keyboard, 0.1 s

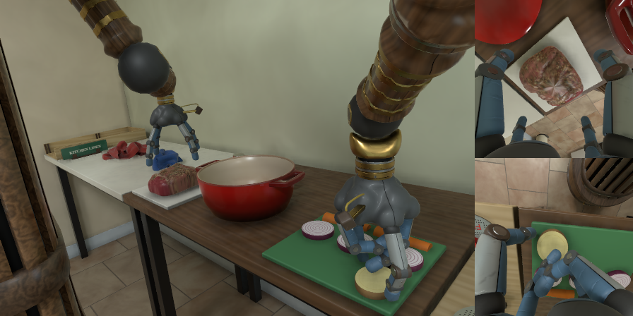R 205 373 517, 0 100 1, -5 -1 100, 90, tips 0 -60 179, -25 0 114, 0 50 179, 6 0 165. L -261 271 1160, 0 100 0, 77 0 -64, 195, tips 0 110 179, 110 0 179, 0 -110 179, -110 0 179. Base. Camera 416, -3 26 96, 99 11 0

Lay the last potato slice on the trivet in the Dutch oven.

R> f4
